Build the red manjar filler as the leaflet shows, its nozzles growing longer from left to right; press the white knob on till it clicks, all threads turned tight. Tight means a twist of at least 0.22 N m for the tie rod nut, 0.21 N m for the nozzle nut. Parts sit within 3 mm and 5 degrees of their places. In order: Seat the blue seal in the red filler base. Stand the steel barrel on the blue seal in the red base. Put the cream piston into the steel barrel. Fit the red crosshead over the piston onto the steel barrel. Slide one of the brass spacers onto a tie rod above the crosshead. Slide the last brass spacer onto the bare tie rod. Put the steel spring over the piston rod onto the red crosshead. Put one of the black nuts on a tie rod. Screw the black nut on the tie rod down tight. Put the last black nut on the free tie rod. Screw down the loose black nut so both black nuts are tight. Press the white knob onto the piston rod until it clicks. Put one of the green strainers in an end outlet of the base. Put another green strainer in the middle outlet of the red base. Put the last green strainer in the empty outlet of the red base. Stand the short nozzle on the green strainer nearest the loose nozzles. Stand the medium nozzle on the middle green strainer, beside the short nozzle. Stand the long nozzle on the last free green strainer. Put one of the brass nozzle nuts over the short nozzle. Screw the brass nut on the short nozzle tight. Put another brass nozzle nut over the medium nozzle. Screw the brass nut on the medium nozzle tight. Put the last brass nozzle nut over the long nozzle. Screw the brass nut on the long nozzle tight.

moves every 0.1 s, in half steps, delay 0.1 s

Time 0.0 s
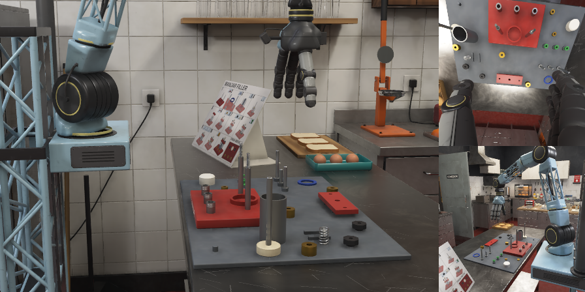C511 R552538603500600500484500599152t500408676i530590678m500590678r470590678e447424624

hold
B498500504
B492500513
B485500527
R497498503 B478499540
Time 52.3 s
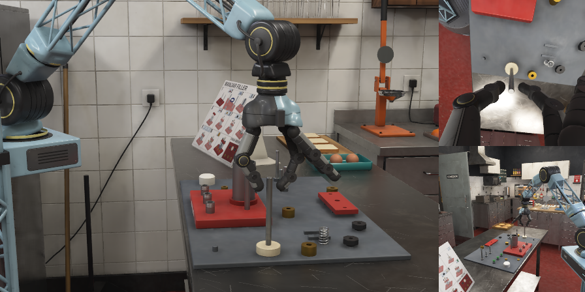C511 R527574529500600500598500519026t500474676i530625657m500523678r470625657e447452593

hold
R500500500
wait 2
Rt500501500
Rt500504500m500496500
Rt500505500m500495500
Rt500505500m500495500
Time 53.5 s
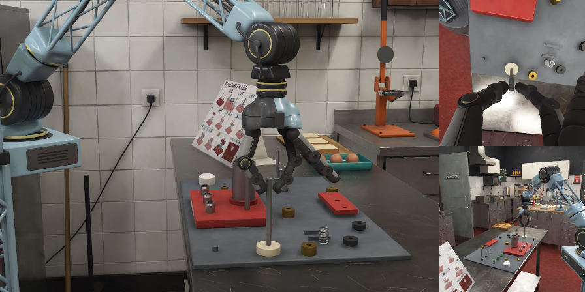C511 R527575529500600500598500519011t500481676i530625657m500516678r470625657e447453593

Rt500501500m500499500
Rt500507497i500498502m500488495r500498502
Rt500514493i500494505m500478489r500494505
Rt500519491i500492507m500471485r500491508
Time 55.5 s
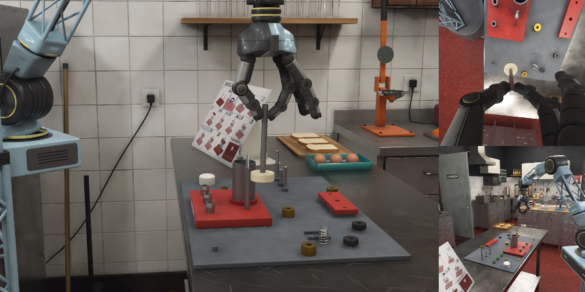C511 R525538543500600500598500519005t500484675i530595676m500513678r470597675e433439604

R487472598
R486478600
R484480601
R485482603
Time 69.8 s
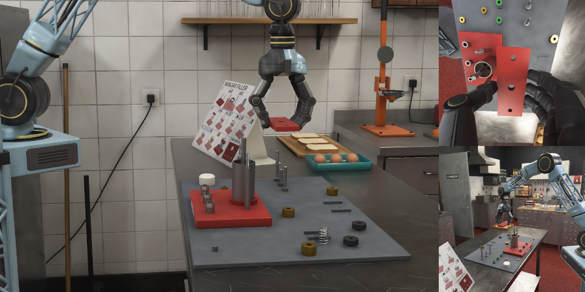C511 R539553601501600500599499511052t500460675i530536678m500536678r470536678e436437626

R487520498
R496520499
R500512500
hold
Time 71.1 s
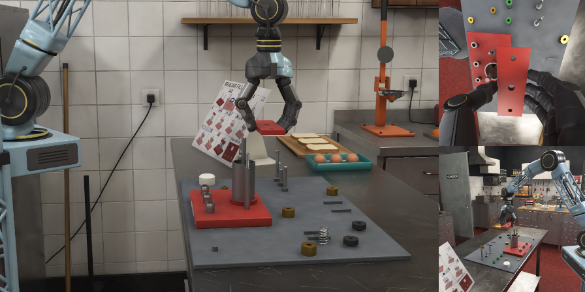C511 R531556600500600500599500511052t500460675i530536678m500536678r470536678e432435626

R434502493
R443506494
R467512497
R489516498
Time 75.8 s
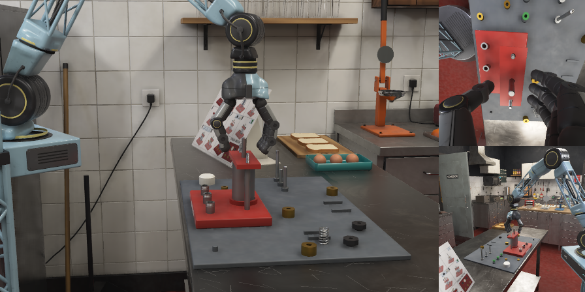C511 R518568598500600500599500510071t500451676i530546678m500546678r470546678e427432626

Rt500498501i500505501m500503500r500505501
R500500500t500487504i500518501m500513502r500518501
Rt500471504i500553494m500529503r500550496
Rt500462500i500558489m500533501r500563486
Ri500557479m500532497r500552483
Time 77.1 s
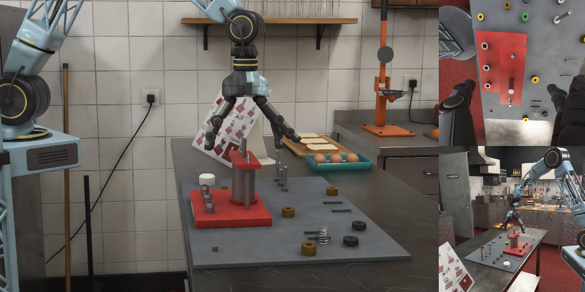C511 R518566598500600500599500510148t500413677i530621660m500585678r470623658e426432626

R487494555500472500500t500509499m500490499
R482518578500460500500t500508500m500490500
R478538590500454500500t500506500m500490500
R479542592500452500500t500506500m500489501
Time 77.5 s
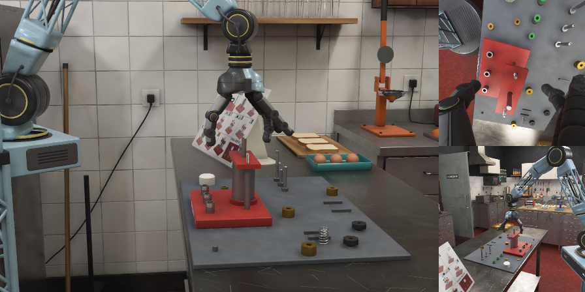C511 R515567612500600500594500534125t500424676i530620661m500572678r470623658e423430628

R479540592500452500500t500507499m500488500
R479540592500452500500t500507499m500488500
R477544593502452499500t500508500m500489500
R478546590502452499500t500508500m500489500
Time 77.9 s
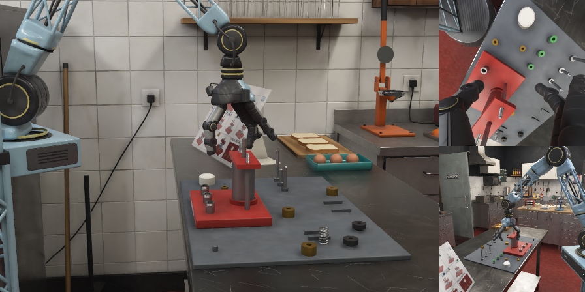C511 R510576631500600499576500565103t500431676i530620661m500558678r470623658e423430632

R481552579500458500500t500509500m500489498
R484564565500466500500t500509500m500488493
R490574544501478502500t500509500m500488488
R496578525503488501500t500509500m500489485
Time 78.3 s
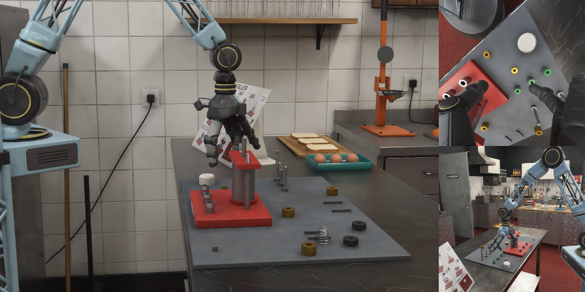C511 R506588647500600499554501584080t500440676i530620661m500544674r470623658e428433636

R497568510502496499500t500509500m500490488
R498546501t500509497m500490493
R498524501t500510492m500491498
Rt500511487m500497500
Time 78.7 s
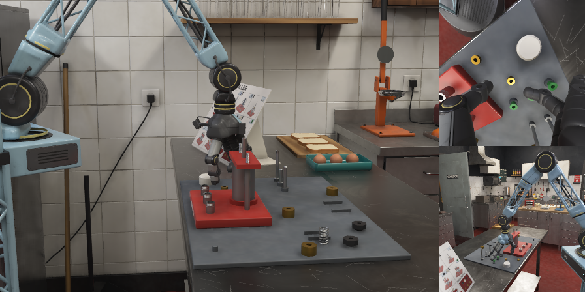C511 R506601649500600500552500586057t500451675i530620661m500531660r470623658e437439638

Rt500511484m500496500
Rt500511488m500498500
Rt500509494
R502500499t500507498
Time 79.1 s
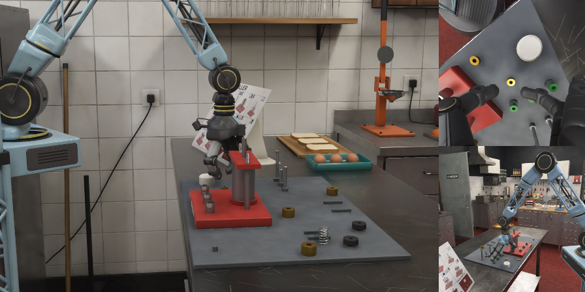C511 R506601649500600500552500586038t500465658i530620661m500526660r470623658e438439638

Rt500502503m500499500
Rt500499503i500503498m500491497r500499500
R500502500t500503500i500505496m500501500r500502498
R500510500m500502501
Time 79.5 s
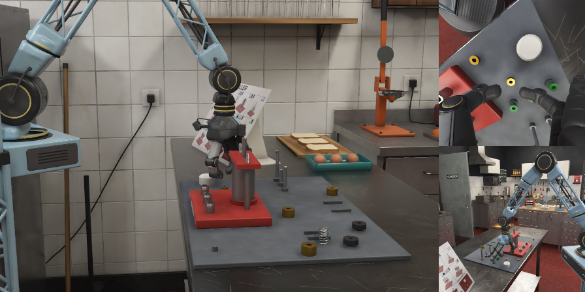C511 R506601649500600500552500585030t500468660i530622660m500522659r470621660e438439638

R502520499i500502498m500504501r500503497
R502530499i500501499r500504496
R502538499i500502498
R502530499r500503497
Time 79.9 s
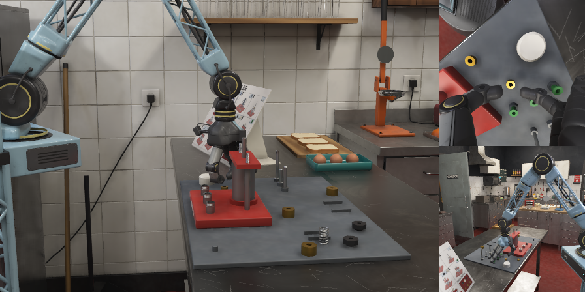C511 R506606649500600500552500585030t500472658i530623659m500525660r470621660e441441639

R500518500
hold
R500502500r500503497
hold
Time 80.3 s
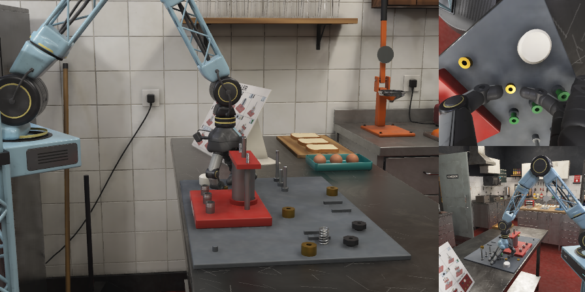C511 R506610649500600500552500585030t500472658i530623659m500525660r470620661e444444639

R500500500r500503497
Rr500503497
Rr500503497
Rt500502500i500502498m500499500r500507494
Rt500505500m500495500
hold
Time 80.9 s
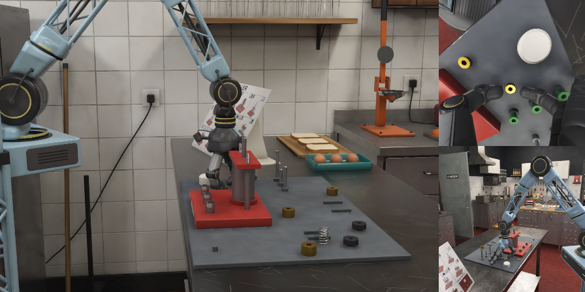C511 R506610649500600500552500585029t500472658i530623659m500525660r470619662e444444639

Rt500504500m500495500
Rt500503500m500495500
Rt500503500m500495500
Rt500503500m500495500
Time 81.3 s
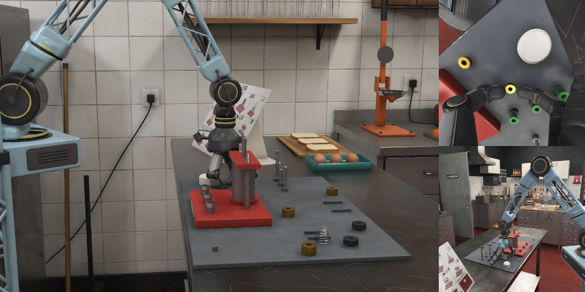C511 R506610649500600500552500585018t500477658i530622659m500519660r470625657e444444639

Rt500504500m500495500
Rt500504500m500495500
Rt500504500m500495500
Rt500500499m500498499
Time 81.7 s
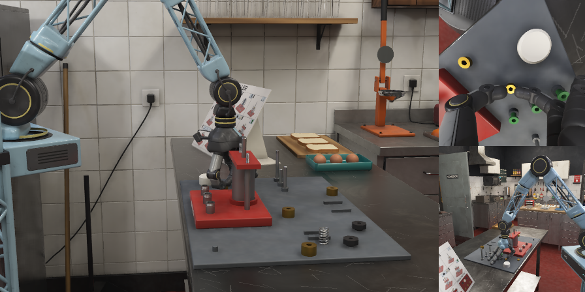C511 R506610649500600500552500585011t500480659i530622659m500514661r470625657e444444639

Rt500502498i500499500m500495497r500497503
R500498500t500503497i500495504m500494496r500492507
R500488500t500505498i500492506m500493497r500491508
R500476500i500493505r500491507
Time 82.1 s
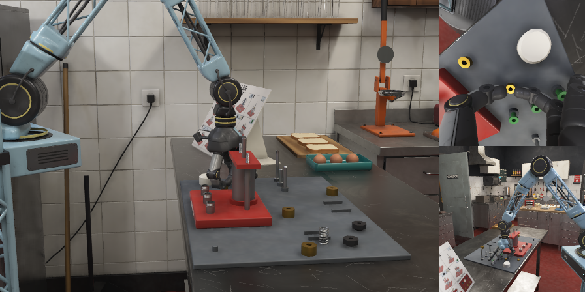C511 R506610649500600500552500585011t500479658i530616664m500514660r470620661e444443639

R500464500i500495503r500491507
R501452496i500499501r500492505
R505438479m500493496r500493505
R510426461
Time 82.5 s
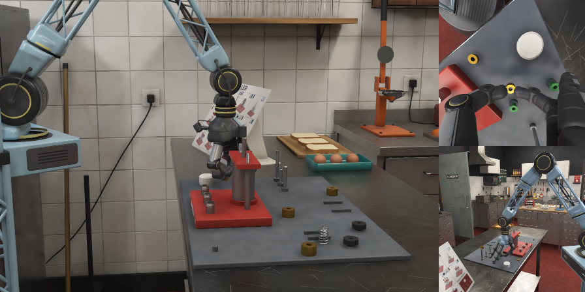C511 R507601648500600500552500585010t500480659i530605672m500514661r470610669e439440638

R514420449i500502499r500495503
R516418442r500498501
R517418439
R517418439r500498501
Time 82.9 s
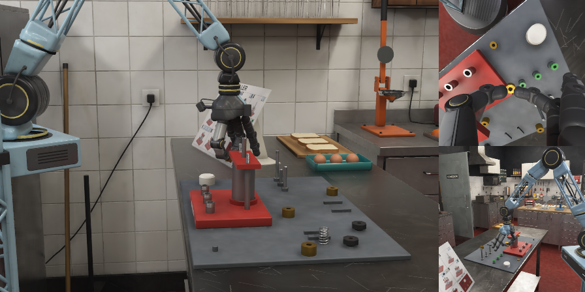C511 R510584637500600500552500586010t500480659i530608670m500514661r470605672e429433632

R519420438
R519420438498502501500
R517420439r500497501
R516424442
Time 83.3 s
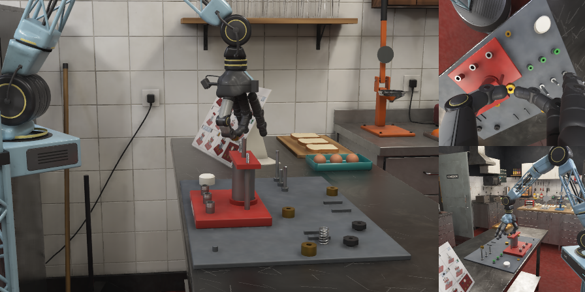C511 R514567624500600500552500585010t500480659i530608670m500514661r470603673e421429628

R515456451r500497501
R512494462r500496502
R508518480r500495502
R502524493500502500500
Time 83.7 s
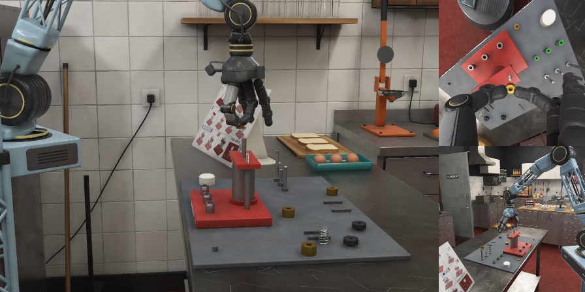C511 R516560614500600500553500585010t500480659i530608670m500514661r470599675e418428625

R498516501
hold
hold
R500500500
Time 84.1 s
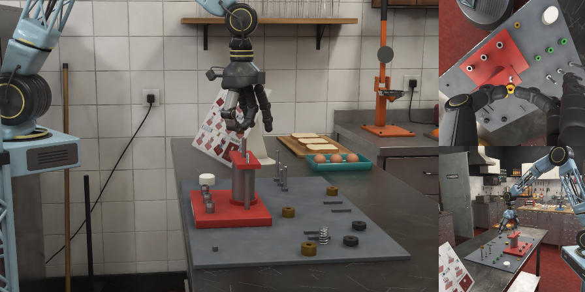C511 R516562614500600500553500585010t500480659i530608670m500514661r470595676e420429625

hold
hold
hold
R500506500
R500516500
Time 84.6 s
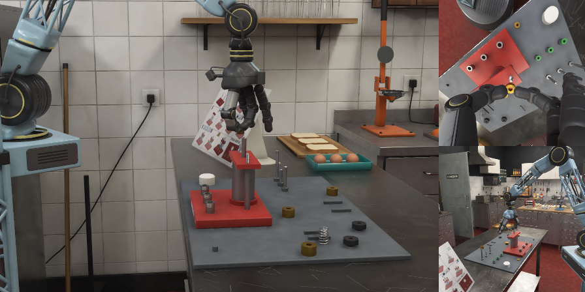C511 R516562614500600500553500585010t500480659i530608670m500514661r470595676e420429625

R500522500
R500522500
R498522501
R500522500
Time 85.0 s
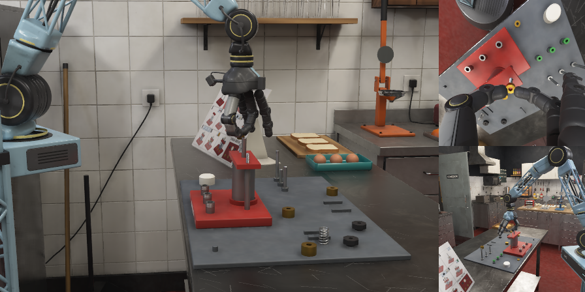C511 R516566614500600500553500585010t500480659i530608670m500514661r470595676e422430624

R500520500
R500518500
R498516501
R500518500
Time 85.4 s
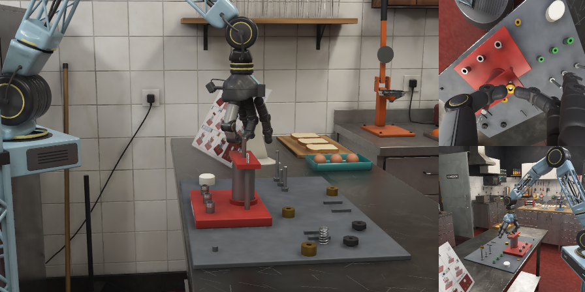C511 R516571614500600500553500585010t500480659i530608670m500514661r470595676e425431624

R500518500
R500516500
R500510500
hold
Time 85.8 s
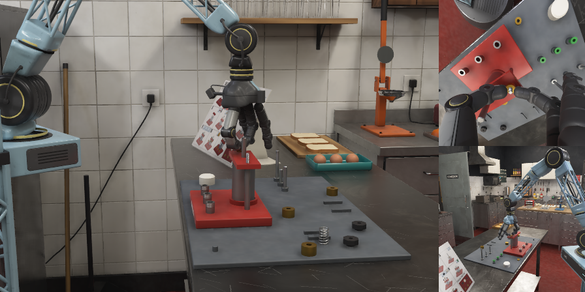C511 R516575614500600500553500585010t500480659i530608670m500514661r470595676e427432624

R500500500
hold
Rt500503498m500495497r500499500
Rt500501499m500498499r500499500
Rt500499500m500501500r500501500
Rr500501500
Rt500499500m500502500
Rt500498500i500504497m500504500r500506497
Rt500495500i500509493m500507500r500516491
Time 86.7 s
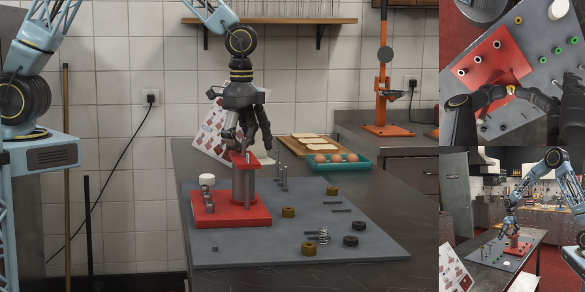C511 R516575614500600500553500585012t500479659i530608670m500515661r470596676e427432624

Rt500492499i500509493m500510499r500517490
Ri500511492r500516490
Rt500497500i500509492m500505500r500514490
Rt500499500i500507494r500511491
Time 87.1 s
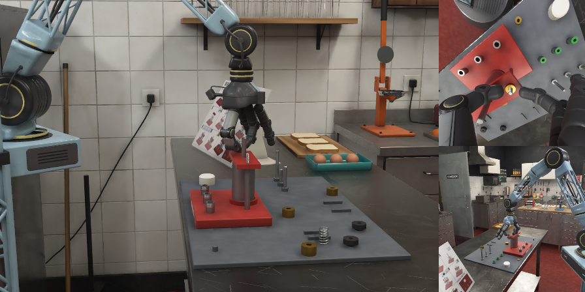C511 R516575614500600500553500585028t500472658i530619662m500524660r470614665e427432624

Rr500508494
hold
Ri500501499
R500496500
R500486500
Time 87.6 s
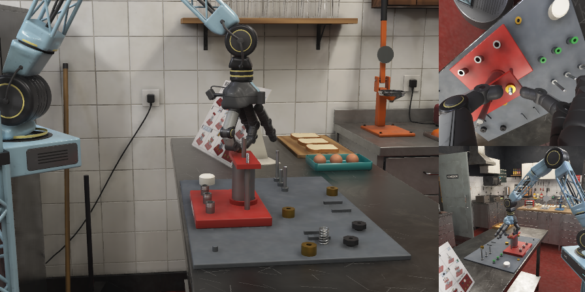C511 R516575614500600500553500585030t500472658i530624657m500525660r470624657e427432624

R497478503
R479482514500506500500
R461496528500516500500r500500499
R443522543500522500500
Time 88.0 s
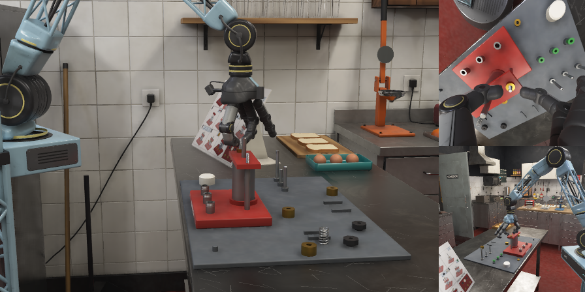C511 R515572615500600500555500584030t500472658i530624657m500525660r470624657e424431625

R433548551500526500500r500501499
R428560555500528500500
R428560555501530502500
R428558555501530502500
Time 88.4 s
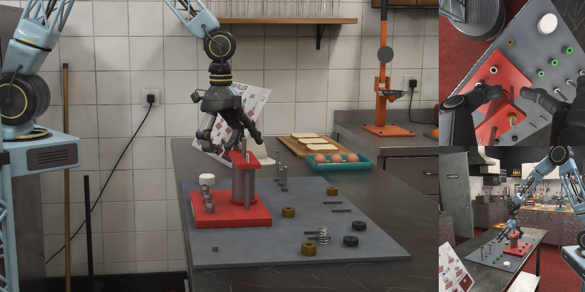C511 R502580625500600500569500572030t500472658i530624657m500525660r470625656e419429630

R431562551500528500500
R444566540500520500500
R463568528500512500500
R483556512501506502500
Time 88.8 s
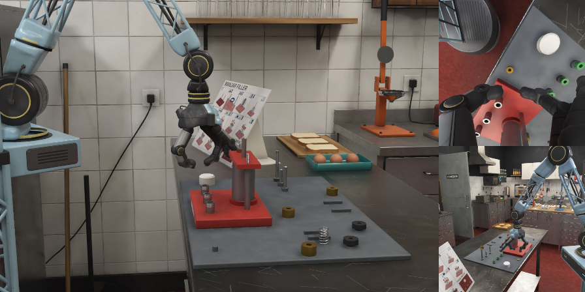C511 R487593636500600499582500557030t500472658i530624657m500525660r470625657e421429635

R495538504
R498518501502500499500
hold
hold
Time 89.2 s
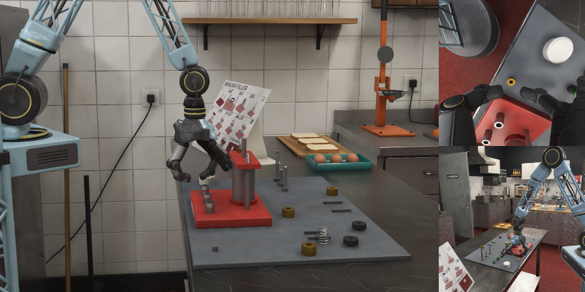C511 R485602637500600500584500554030t500472658i530624657m500525660r470625657e427433636

hold
hold
R500508500
R502518499
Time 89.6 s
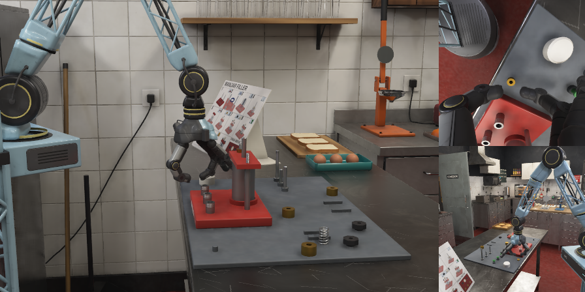C511 R485602637500600500584500555030t500472658i530624657m500525660r470625657e427432636

R502530499
R502534499
R498528501
R501516502
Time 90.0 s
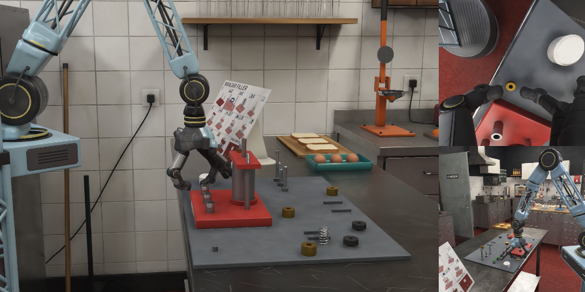C511 R485608637500600500584500555030t500472658i530624657m500525660r470625657e432435636

hold
R500500500
hold
hold
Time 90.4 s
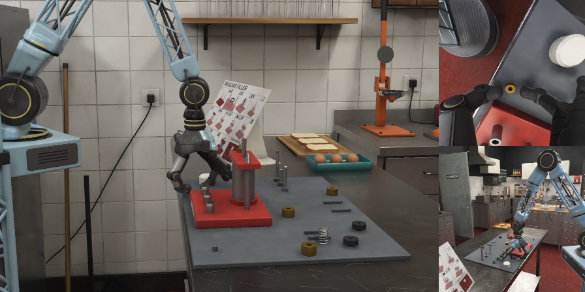C511 R485610637500600500584500555030t500472658i530624657m500525660r470625657e434437637

hold
Rt500504500m500496500
Rt500505500m500495500
Rt500505500m500495500
Rt500504500m500495500
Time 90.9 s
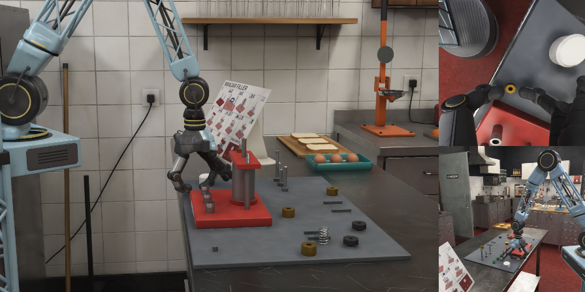C511 R485610637500600500584500555023t500475658i530624657m500522660r470625657e434436636

Rt500503500m500495500
Rt500503500m500495500
Rt500504500m500495500
Rt500504500m500495500
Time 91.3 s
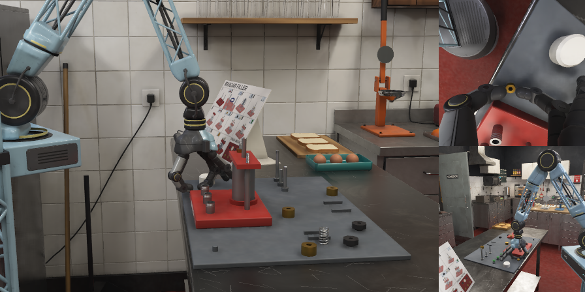C511 R485610637500600500584500555014t500478658i530624657m500516660r470625657e434436636

Rt500504500m500495500
Rt500500499m500499499
Rt500501498i500498502m500496497r500497502
Rt500503497i500493506m500493496r500493506
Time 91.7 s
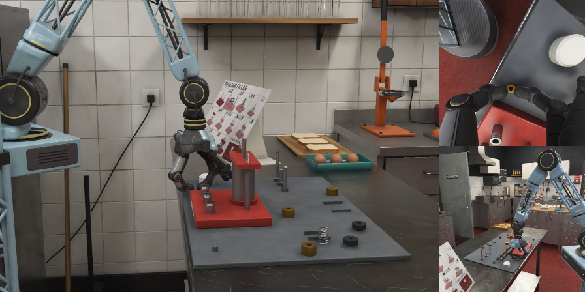C511 R485609637500600500584500555011t500480659i530624657m500514661r470625657e434436636

R500494500m500494497r500493506
R500482500t500505498i500492506m500494497r500492506
R500462500i500492506r500492506
R498438501i500492506r500492506
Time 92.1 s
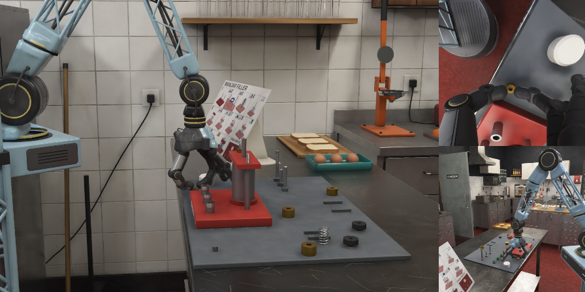C511 R485607637500600500584500555011t500480658i530616664m500514660r470616664e433436636

R501418497i500492505r500492505
R507404489i500492505r500492505
R515402476500502500500i500492505r500492505
R526406459500504500500i500492505r500492505
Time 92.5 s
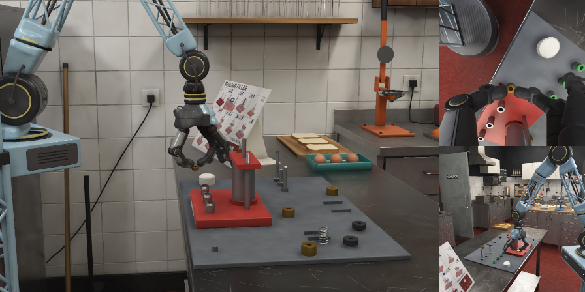C511 R486589636501600500584499555011t500480659i530607670m500514660r470607670e418428635

R535420443499504503500i500492505r500492504
R546434431499504503500i500494503r500493503
R552446425501506502500
R553452420500506500500r500496502
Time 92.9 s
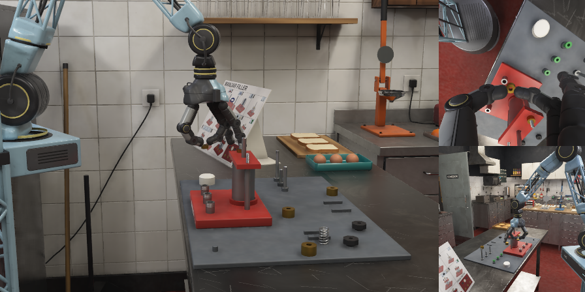C511 R495573624500600500585500552011t500480659i530598675m500514660r470597675e410425631

R552454418500506500500i500497501
R552454418
R552454418498504501500
R552454418497506499500
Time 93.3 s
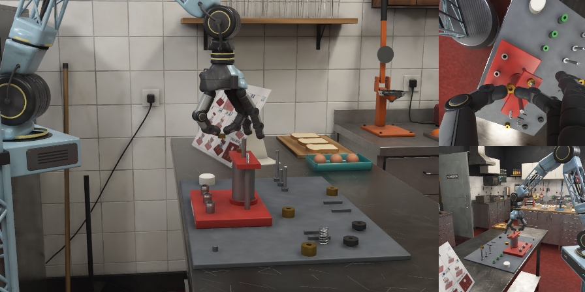C511 R506563606500600501587500549011t500480659i530595676m500514660r470595676e413426627

R553456420499506498500
R552458418500506500500
R545482429
R532526451498504501500
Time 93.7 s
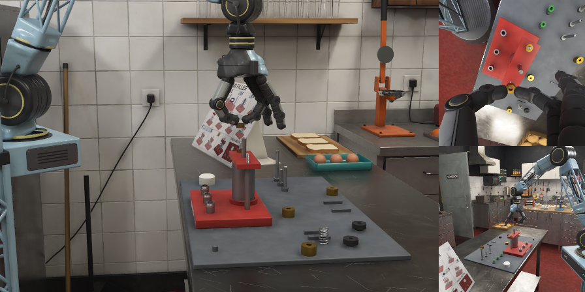C511 R517553589500600501589500545011t500480659i530595676m500514660r470594676e419429622

R517548475
R507544491
R500526500499500498500
R499510503
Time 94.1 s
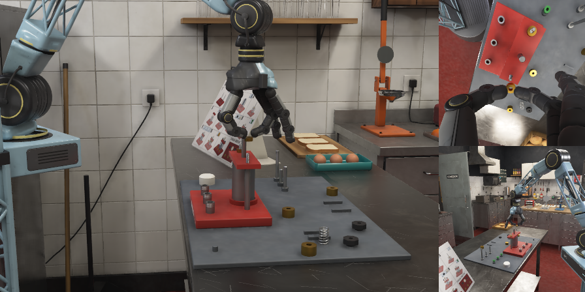C511 R520562584499600500590501544011t500480659i530595676m500514660r470594676e427433619

hold
hold
R498500501
hold
hold
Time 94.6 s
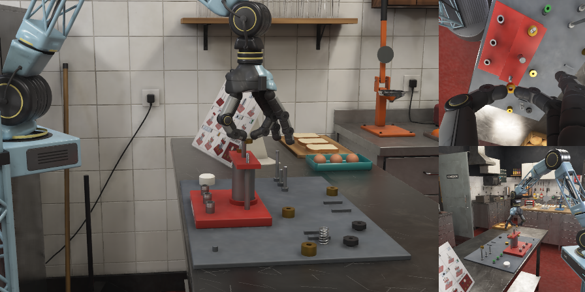C511 R520563584500600500590500544011t500480659i530595676m500514660r470594676e427433619

hold
R500508500
R498514501
R498520501
R498522501
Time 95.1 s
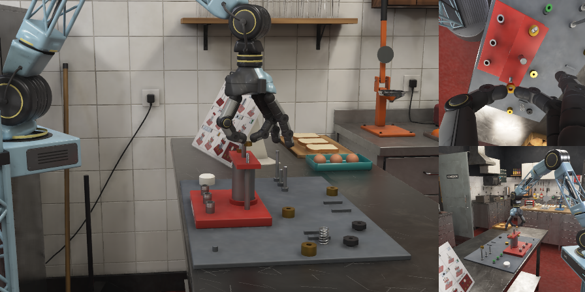C511 R520565584500600500590500544011t500480659i530595676m500514660r470594676e428433619

R498522501
R498518501
R500516500
R500516500
